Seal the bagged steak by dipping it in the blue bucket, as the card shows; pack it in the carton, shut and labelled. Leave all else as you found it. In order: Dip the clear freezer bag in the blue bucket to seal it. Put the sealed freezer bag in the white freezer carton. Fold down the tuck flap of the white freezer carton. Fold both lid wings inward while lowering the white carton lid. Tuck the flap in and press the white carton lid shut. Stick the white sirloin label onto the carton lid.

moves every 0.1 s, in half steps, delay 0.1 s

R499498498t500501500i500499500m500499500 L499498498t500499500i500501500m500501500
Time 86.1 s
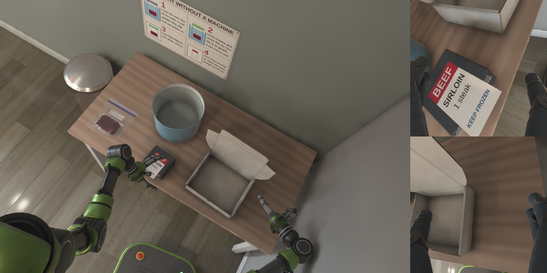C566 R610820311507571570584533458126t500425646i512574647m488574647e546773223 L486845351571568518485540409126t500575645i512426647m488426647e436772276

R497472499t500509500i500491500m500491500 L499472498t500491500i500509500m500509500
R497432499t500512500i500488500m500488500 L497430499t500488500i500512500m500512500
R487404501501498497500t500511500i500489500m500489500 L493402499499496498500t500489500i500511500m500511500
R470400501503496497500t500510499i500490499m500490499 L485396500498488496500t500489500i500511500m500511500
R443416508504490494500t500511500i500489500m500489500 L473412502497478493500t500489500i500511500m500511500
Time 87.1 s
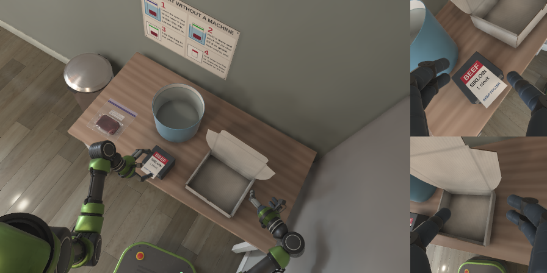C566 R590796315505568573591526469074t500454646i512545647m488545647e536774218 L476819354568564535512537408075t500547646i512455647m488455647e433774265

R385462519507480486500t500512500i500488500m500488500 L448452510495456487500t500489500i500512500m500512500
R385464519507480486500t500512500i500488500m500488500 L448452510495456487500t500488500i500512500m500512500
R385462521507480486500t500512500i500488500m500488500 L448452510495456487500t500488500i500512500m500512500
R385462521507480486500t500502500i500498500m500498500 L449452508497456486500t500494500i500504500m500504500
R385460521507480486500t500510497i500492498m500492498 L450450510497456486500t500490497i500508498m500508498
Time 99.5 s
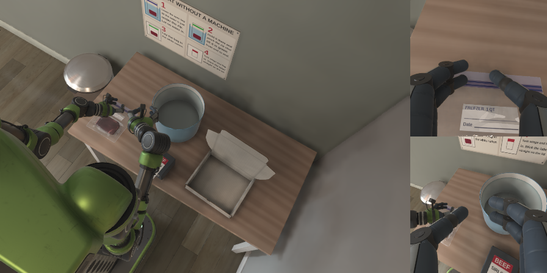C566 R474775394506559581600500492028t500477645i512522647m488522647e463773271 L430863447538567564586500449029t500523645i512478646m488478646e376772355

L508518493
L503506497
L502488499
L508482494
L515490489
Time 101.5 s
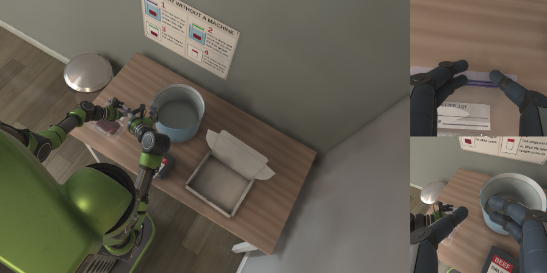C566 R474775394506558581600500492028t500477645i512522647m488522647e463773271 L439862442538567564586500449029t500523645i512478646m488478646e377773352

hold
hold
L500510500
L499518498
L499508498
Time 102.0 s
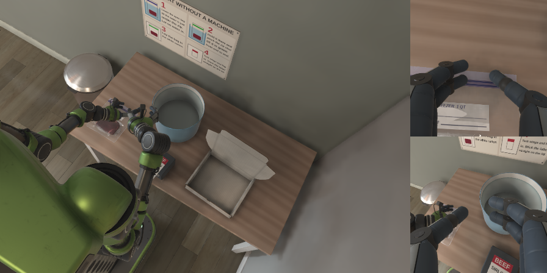C566 R474775394506558581600500492028t500477645i512522647m488522647e463773271 L439863442538567564586500449029t500523645i512478646m488478646e377773352

L501488497
L508482493
L516490487
L515508489
L508518494
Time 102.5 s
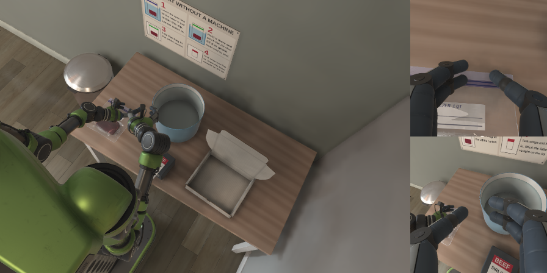C566 R474775394506558581600500492028t500477645i512522647m488522647e463773271 L440863441538567564586500449029t500523645i512478646m488478646e377773351

L502506499
L501488497
L508482493
L514490488
L515506489
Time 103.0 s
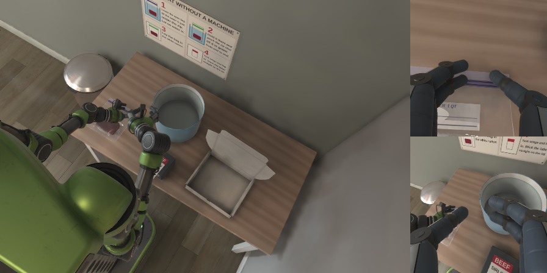C566 R474775394506559581600500492028t500477645i512522647m488522647e463773271 L442863440538567564586500449029t500523645i512478646m488478646e377773351

L510518492
L503506497
L502488499
L508482493
L515488489
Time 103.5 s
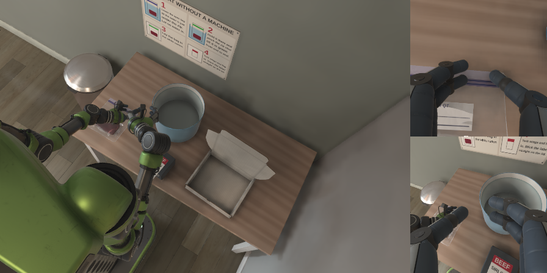C566 R474775394506559581600500492028t500477645i512522647m488522647e463773271 L444863439538567564586500449029t500523645i512478646m488478646e378773351

L514506488
L508518493
L501508497
L502488499
L508482494
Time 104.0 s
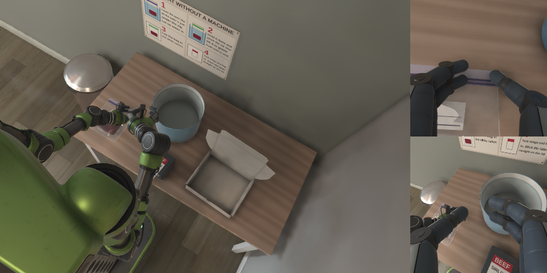C566 R474775394506559581600500492028t500477645i512522647m488522647e463773271 L446864438538567564586500449029t500523645i512478646m488478646e379773352

L514490488
L514508488
L508518493
L504506498
L502488499
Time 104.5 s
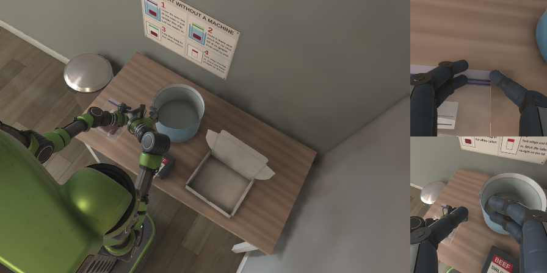C566 R474775394506558581600500492028t500477645i512522647m488522647e463773271 L448865436538567564586500449029t500523645i512478646m488478646e379773351

L513482490
L525486481
L535494475
L538498476
L527500482
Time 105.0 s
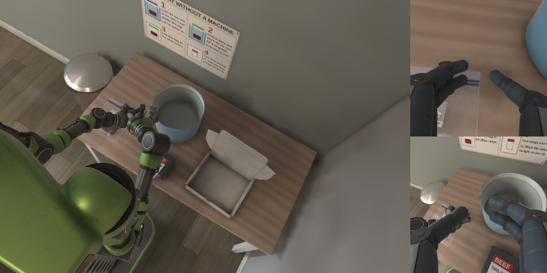C566 R474775394506558581600500492028t500477645i512522647m488522647e463773271 L453862434538567564586500449029t500523645i512478646m488478646e379773349

L513502490
L503512497
L499518498
L499506498
L496486500501502502500t500504500i500496500m500496500
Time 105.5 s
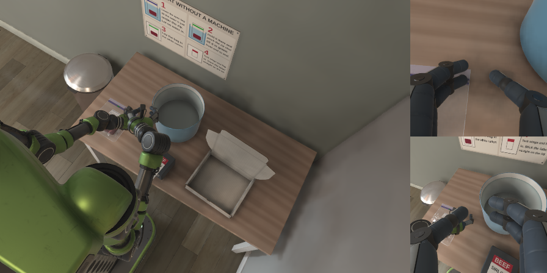C566 R474775394506558581600500492028t500477645i512522647m488522647e463773271 L455865432538567564586500449029t500523645i512478646m488478646e380773351

L472474505501510508500t500505500i500494500m500494500
L446470511502520516500t500505500i500495500
L426474515503528523500m500497500
L419476518504530526500
L419478518502530527500
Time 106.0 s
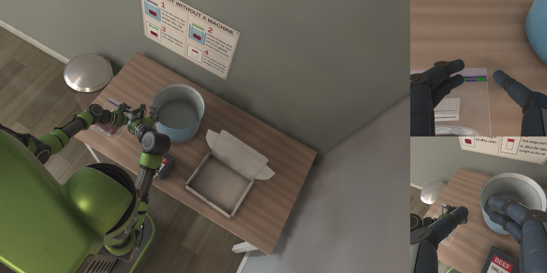C566 R474775394506558581600500492028t500477645i512522647m488522647e463773271 L447860434539569560579509439039t500529646i512472647m488472646e377773347

L419478518502528527500
L419476518502528527500
L421476517504528526500
L421476517504530526500
L427478517504528526500
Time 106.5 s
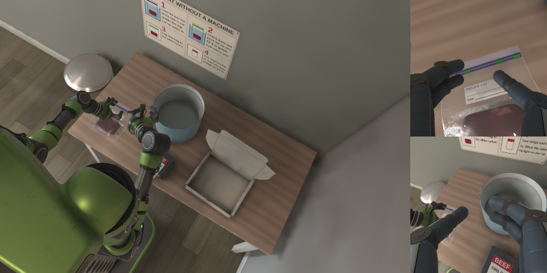C566 R474775394506558581600500492028t500477645i512522647m488522647e463773271 L429855438537576554560524424040t500529646i512472647m488472646e374773346

L447484513501520519500
hold
hold
hold
L501498497
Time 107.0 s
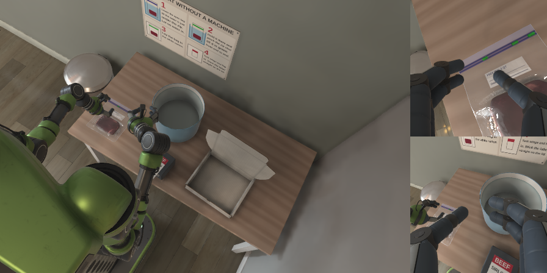C566 R474775394506559581600500492028t500477645i512522647m488522647e463773271 L420853440535579550548530418040t500529646i512472647m488472646e374773348

hold
hold
hold
L501498497
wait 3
L500504506501490491500t500496500i500504500m500504500
L502510514499480483500t500495500i500505500m500505500
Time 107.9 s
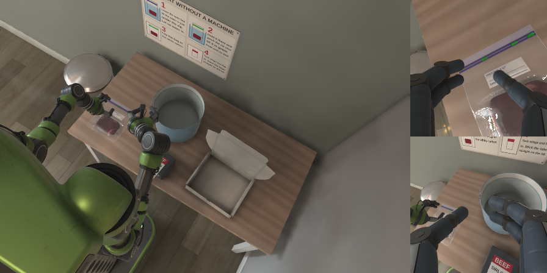C566 R474775394506559581600500492028t500477645i512522647m488522647e463773271 L421853440535579550548531418040t500529646i512472647m488472646e374773348

L503516523497472477500t500495500
L504518524496470474500t500492498i500506499m500505499
L504518524498470473500t500499500i500501500m500501500
L504516524498470473500
L502516525498470475500
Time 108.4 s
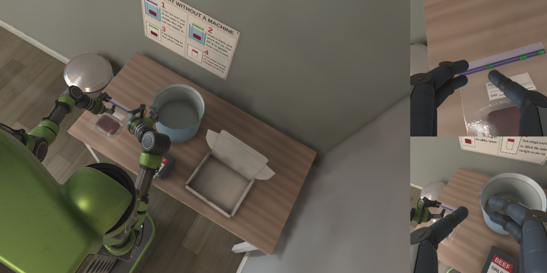C566 R474775394506559581600500492028t500477645i512522647m488522647e463773271 L422856445538574556567520428026t500521645i512479646m488478646e374773350

L503516523498470475500
L503516523498470475500
L503516523496470476500
L500518515497480482500
L500520506
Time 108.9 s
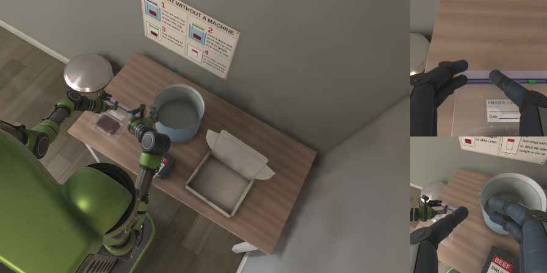C566 R474775394506558581600500492028t500477645i512522647m488522647e463773271 L422860451538568563584504445029t500524645i512478646m488478646e374772355

L500520500501496497500
L499520498
L499518498
L500512500
L499508498
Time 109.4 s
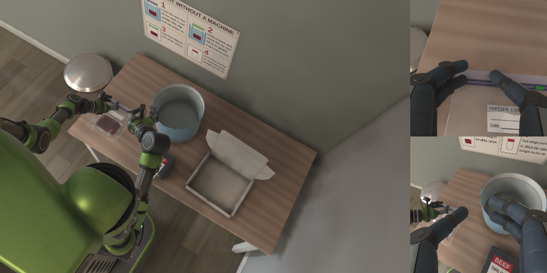C566 R474775394506559581600500492028t500477645i512522647m488522647e463773271 L422864452537567564586500450029t500524645i512478646m488478646e375771360

hold
L500504496m500499501
hold
hold
L500492496
L502482495
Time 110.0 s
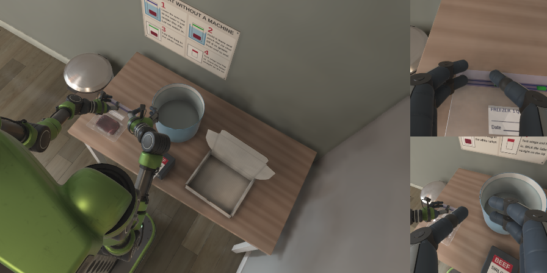C566 R474775394506558581600500492028t500477645i512522647m488522647e463773271 L422865452537566565587501450028t500524645i512478646m488478646e375771360

L510480492m500498501
L517488489m500500501
L514508488m500501500
L508522493
L501508497
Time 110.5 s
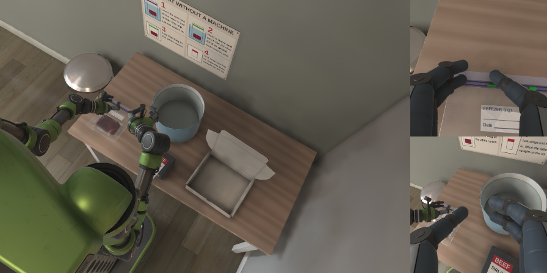C566 R474775394506558581600500492028t500477645i512522647m488522647e463773271 L425863451537567564586500450029t500524645i512478646m488477647e375772357

L502486499
L510480492m500499500
L517488489
L514508488
L508522493
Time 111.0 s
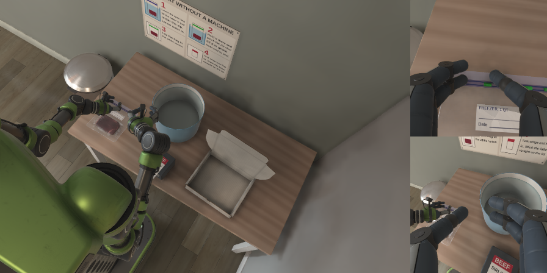C566 R474775394506559581600500492028t500477645i512522647m488522647e463773271 L426863450537567564586500450029t500524645i512478646m488478647e376772356

L501508497
L501486497
L508480493
L517488489
L515508489
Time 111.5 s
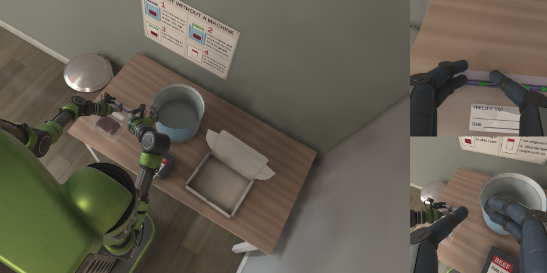C566 R474775394506559581600500492028t500477645i512522647m488522647e463773271 L428863449537567564586500450029t500524645i512478646m488477646e376772356

L510522494
L501508497
L501486497
L507480491
L517486489
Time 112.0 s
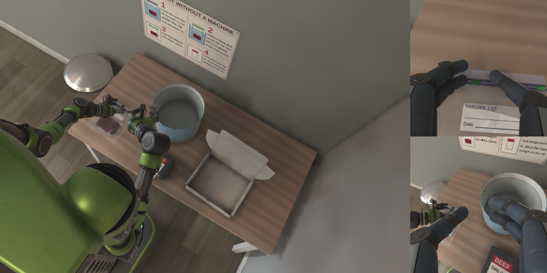C566 R474775394506559581600500492028t500477645i512522647m488522647e463773271 L430864448537567564586500450029t500524645i512478646m488477646e376772356

L515508489
L510522492
L501510497
L504486498
L516480487
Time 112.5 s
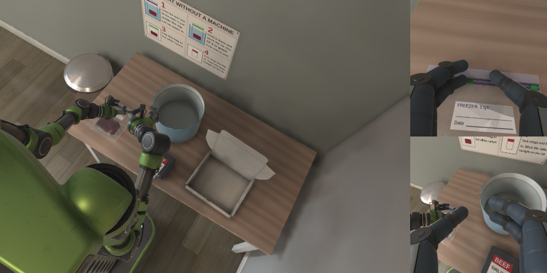C566 R474775394506558581600500492028t500477645i512522647m488522647e463773271 L432865446537567565586500450029t500524645i512478646m488478646e377772356

L533484480
L530494479
hold
L505498496
hold
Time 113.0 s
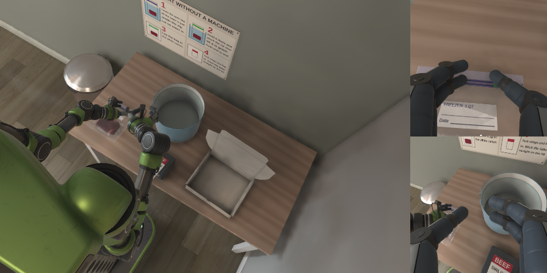C566 R474775394506558581600500492028t500477645i512522647m488522647e463773271 L437862443537567564586500450029t500524645i512478646m488477646e377773352

hold
hold
hold
hold
hold
L517498489
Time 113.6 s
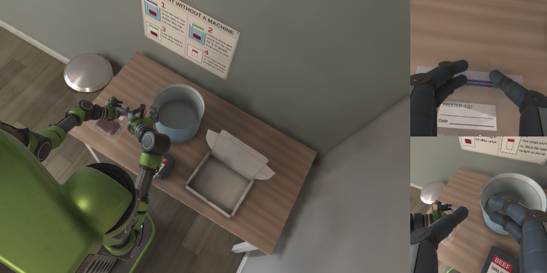C566 R474775394506558581600500492028t500477645i512522647m488522647e463773271 L437862443537567564586500450029t500524645i512478646m488477646e377773352

L535498479
L550498469
L550498469
L535498475
L516502487
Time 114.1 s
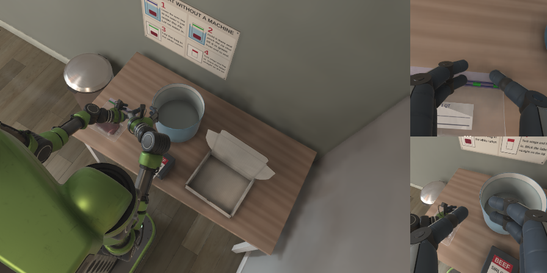C566 R474775394506559581600500492028t500477645i512522647m488522647e463773271 L445862439537567565586500450029t500524645i512478646m488477647e377773350

L504514494
L499524498
L500508500
L498486501
L491480504
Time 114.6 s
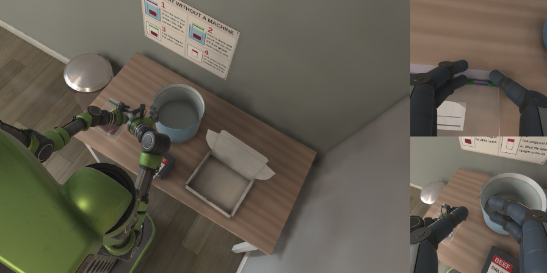C566 R474775394506559581600500492028t500477645i512522647m488522647e463773271 L446865438537567564586500450029t500524645i512478646m488478646e379773352

L481488508
L483508507
L491522504
L498508501
L498486501
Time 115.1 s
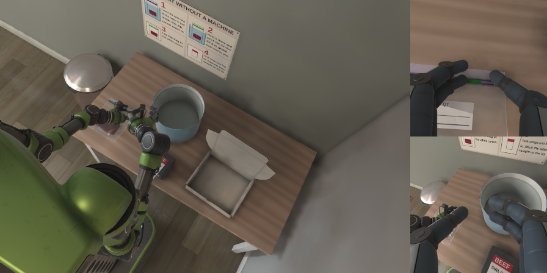C566 R474775394506558581600500492028t500477645i512522647m488522647e463773271 L444865439538567564586500450029t500524645i512478646m488478646e378773352

L490480502
L481484508
L483494507
L491498504
hold
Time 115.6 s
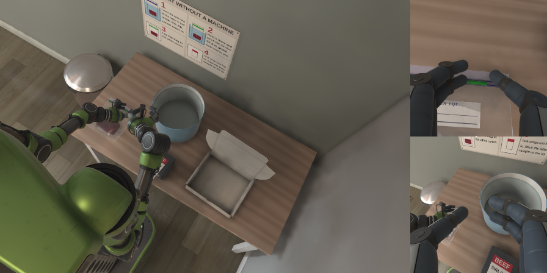C566 R474775394506558581600500492028t500477645i512522647m488522647e463773271 L441862441537567564586500450029t500524645i512478646m488477646e377773351

hold
hold
L499514498
L500524500
L500510500
L500484500
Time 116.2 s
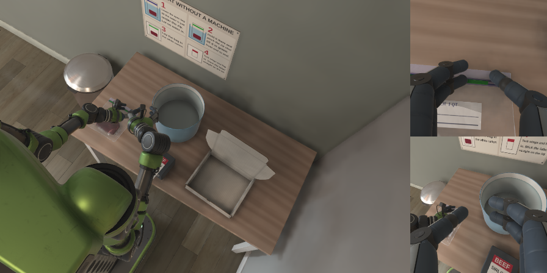C566 R474775394506558581600500492028t500477645i512522647m488522647e463773271 L441864441537567564586500450029t500524645i512478646m488477646e378773353

L490480502
L483488507
L483508507
L491522504
L498508501
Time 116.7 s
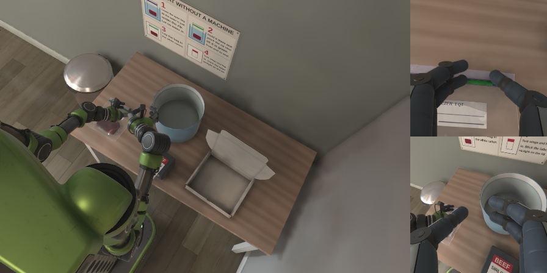C566 R474775394506558581600500492028t500477645i512522647m488522647e463773271 L439863442537567564586500450029t500524645i512478646m488477646e377773352

L498486501
L490480502
L481488508
L483510507
L492522506
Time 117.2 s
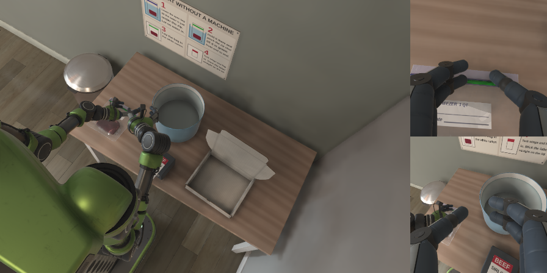C566 R474775394506558581600500492028t500477645i512522647m488522647e463773271 L438863443537567564586500450029t500524645i512478646m488477646e377773352

L498508501
L497484499501502502500t500504500i500496500m500496500
L487472495501510508500t500505500i500495500m500493500
L476470495502520516500i500495500m500495500
L467474492503528523500
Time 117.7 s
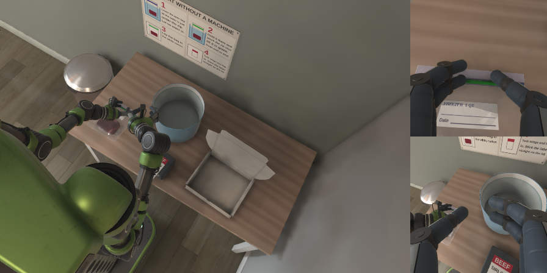C566 R474775394506559581600500492028t500477645i512522647m488522647e463773271 L436863444538567564585502448034t500526646i512475646m488475646e377773352

L463476494502530527500t500501500
L460476493502530527500
L463476494502530527500
L463476494504530526500
L462476492504530526500
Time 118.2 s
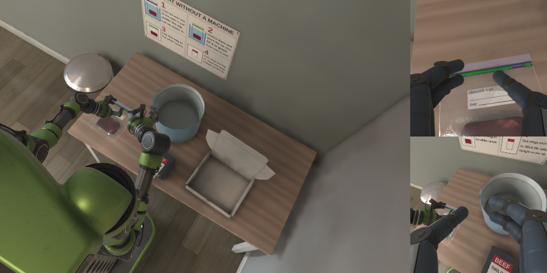C566 R474775394506558581600500492028t500477645i512522647m488522647e463773271 L429857442538573557570517431039t500529646i512472647m488472646e375773349

L462476492502530527500
L464478491502528525500
L476484495501518517500
hold
hold
